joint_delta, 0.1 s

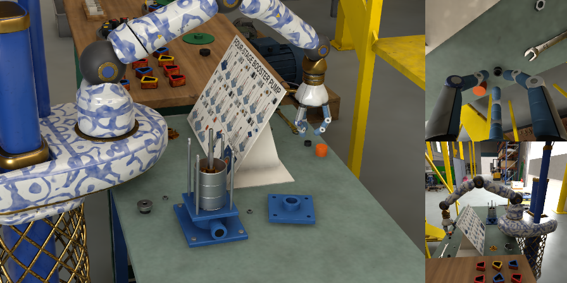R joints 9 58 2 70 -2 52 -23, 635 -82 52, 0 0 -100, 96 27 0, 31, tips 0 -24 147, 20 12 147, -20 12 146. Torso joints 570. Base. Camera -505 -1480 958, 45 76 -47, 87 -50 2

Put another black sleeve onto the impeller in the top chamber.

R500504500497500499500499t500500500i500500500m500500500 B500500500
